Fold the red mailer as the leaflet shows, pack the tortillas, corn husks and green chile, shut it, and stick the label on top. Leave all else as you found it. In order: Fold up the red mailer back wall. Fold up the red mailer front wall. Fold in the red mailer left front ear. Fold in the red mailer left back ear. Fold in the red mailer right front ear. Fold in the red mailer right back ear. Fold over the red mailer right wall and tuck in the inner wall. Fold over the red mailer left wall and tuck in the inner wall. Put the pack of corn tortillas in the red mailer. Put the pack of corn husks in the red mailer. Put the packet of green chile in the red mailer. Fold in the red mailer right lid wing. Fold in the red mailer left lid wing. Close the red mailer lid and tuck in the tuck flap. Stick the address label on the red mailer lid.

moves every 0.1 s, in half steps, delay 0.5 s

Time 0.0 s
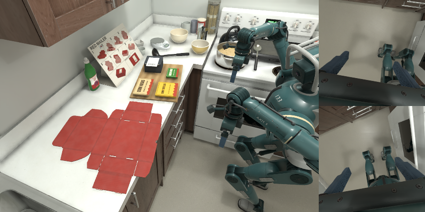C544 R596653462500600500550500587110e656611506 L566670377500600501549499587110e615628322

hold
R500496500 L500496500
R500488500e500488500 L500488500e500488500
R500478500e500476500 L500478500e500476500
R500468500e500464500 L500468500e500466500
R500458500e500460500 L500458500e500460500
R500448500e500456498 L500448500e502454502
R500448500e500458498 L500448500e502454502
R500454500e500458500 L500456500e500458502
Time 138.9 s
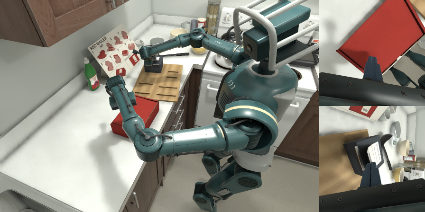C544 R484668542514562577510421561000e550616504 L457669414508598519598489515000e487626338

R486486400502466500500e514468503 L480494498490536510500
R486498398500464498500e508478500 L480494498490532508500
R484504398498464498500e501486496 L488494499493520505500
R485508396498466500500e496490491
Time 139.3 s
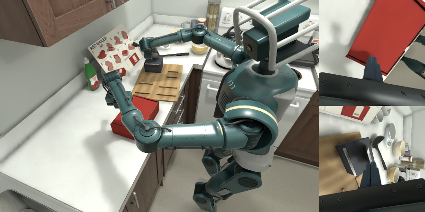C544 R485657544513562577510422561000e552611505 L452667413506599509599495489000e487624344

R485508394500466500500e491490486 L500500500
R485508394500464500500e487490483
R485506396500464500500
R485508394500464500500
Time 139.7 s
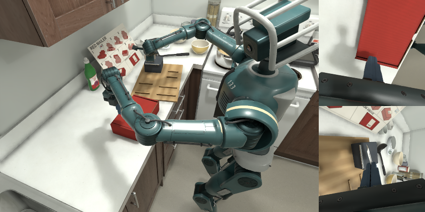C544 R482653525494561579495421561000e555605506 L448665412501600501593499464000e487621349

R487508395498464500500
R485506394498464500500
R485506394500464500500e478494468
R487508393500464500500e477492464
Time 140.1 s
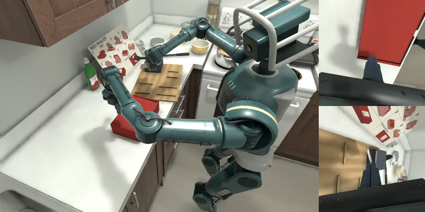C544 R479654505477562575481421559000e553602503 L447665412501600499592499461000e487621350

R487508393500464500500
R487506393500464500500
R487506393500464500500
R487508393498464500500e478500460
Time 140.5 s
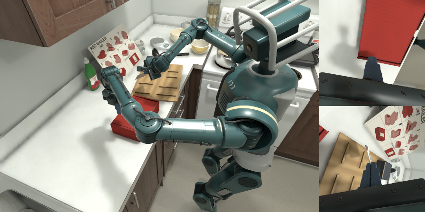C544 R476656483458562566466421552000e549602498 L447665412501600500592499461000e487621350

R489508393500464500500
R490506399500466500500
R494504435500478500500
hold
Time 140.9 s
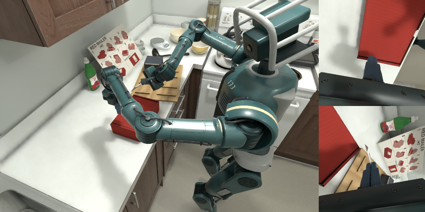C544 R473657457440562551452421539000e544601490 L447665412501600500592499461000e487621350

R500500500
R500500502498500500500
hold
hold
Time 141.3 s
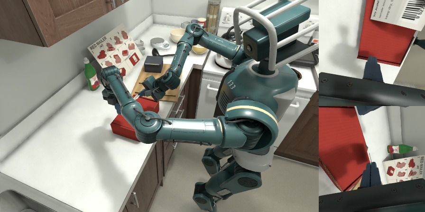C544 R471659434429562534444422526000e539602481 L447665412501600500592499461000e487621350

hold
hold
hold
hold
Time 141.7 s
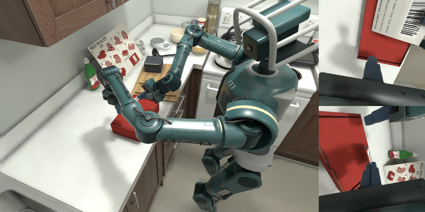C544 R470659431428562531443421524000e538603480 L447665412501600500592499461000e487621350

R502500500
R504506501 L503500505
R509532498 L517506535
R515560495 L530516566
R518568494e488530489 L535524582
R518560494 L533530579
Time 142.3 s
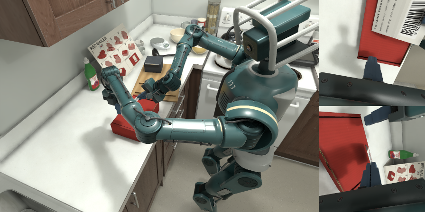C544 R470659431428562531443422524000e538603480 L447665412501600500592499461000e487621350

R518550492 L531542571e512514556
R516542493 L527554562e514520548
R509524496 L516552537e507520530
R505508497500500500512 L506544512
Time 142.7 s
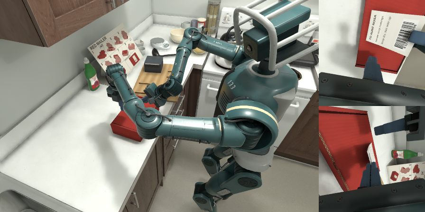C544 R473667430428562531443422524000e537606480 L452667421501600500592499461000e487622355

L500524500
hold
hold
R502496498
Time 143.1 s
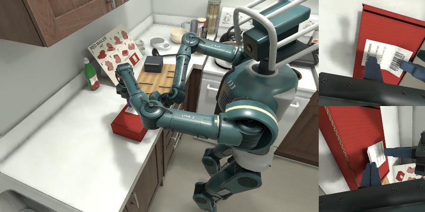C544 R476677429428562531443421524000e535611478 L458677436501600499592499461000e490625368

R527474488
R557450484500500500538e506462499 L500510500
R564448517e520456531 L500494500
R557458558e535460561 L505478497
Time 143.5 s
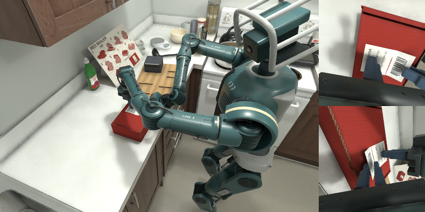C544 R476677429427562531443421524012e535612478 L458680436500600500592500462000e490627369

R552462579 L529478488
R553460582 L552494477
R554462580 L542520479
R551466575 L516534491500500500500
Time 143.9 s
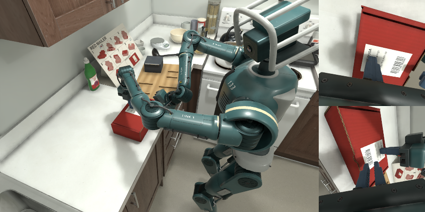C544 R483672426427562530443421524013e536609478 L458680436500600500592500462000e490626369

R532478550 L502526500
L500510502
L500494502
L504478499
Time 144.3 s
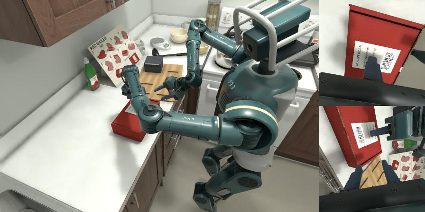C544 R496662442427562530443421524050e546601493 L465677433500600500592500461000e489625364

L531478489
L554494477
L541520481
L514534493
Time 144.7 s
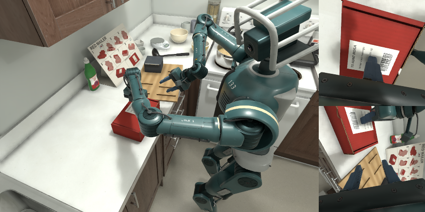C544 R502658451427562530443421524050e555598504 L466680433500600500592500462000e488627361

L502526500
L500506500500500500540
L499474496500500498540
L499438487500500498540
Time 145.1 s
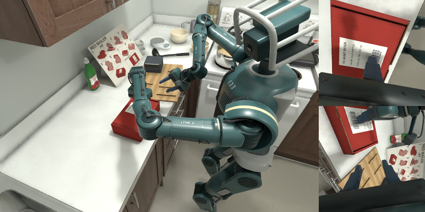C544 R501658451428562531443421524050e555598503 L473678430500600500592500461000e488627358

L499428461500500500540
L499446430498500500540
L497466413498500500540e500480420
Re500494498 L496476407500500500536
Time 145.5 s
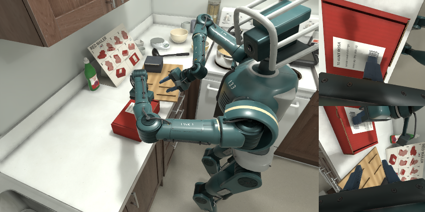C544 R501658451428562531443421524050e555598503 L474680429500600500592500461000e488628356

L499480405
L499478403
L497482403
L497480413
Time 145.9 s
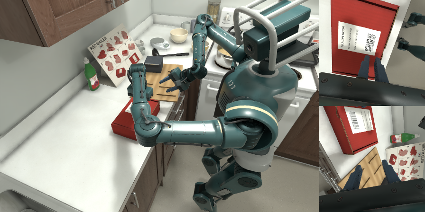C544 R501658451428562531443421524050e555598503 L474668422500600500592500461014e487624349

L500488445
hold
hold
hold
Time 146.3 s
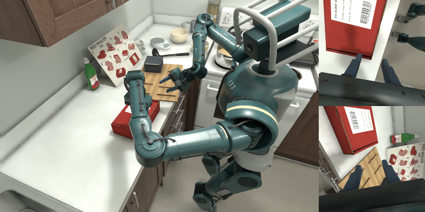C544 R501658451428562531443421524050e555598503 L473663399500600500592500461050e489621329

hold
hold
hold
hold
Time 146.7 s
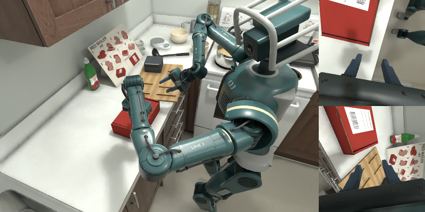C544 R501658451428562531443421524050e555598503 L473661389500600500592500461050e492621318

hold
hold
hold
hold
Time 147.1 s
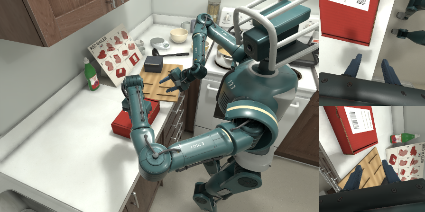C544 R501658451428562531443421524050e555598503 L473661389500600500592500461050e492621318

hold
hold
hold
hold
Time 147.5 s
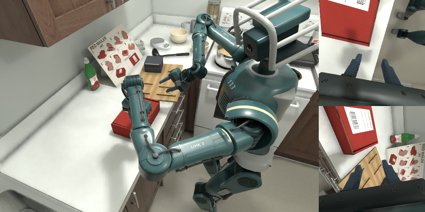C544 R501658451428562531443421524050e555598503 L473661389500600500592500461050e492621318

done
